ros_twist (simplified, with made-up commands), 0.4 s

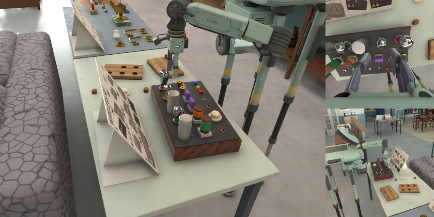R 582 151 220, 0 0 -100, -23 -97 0, 52. Base. Camera 960 1015 727, -29 -75 -60, -94 34 3

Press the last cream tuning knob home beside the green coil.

twist: {linear: {x: 0.151, y: -0.204, z: -0.047}, angular: {x: 0.00, y: 0.00, z: 0.00}}
gripper: {position: 0.052}
cmd_vel: {linear: {x: 0.000, y: 0.000}, angular: {z: 0.000}}
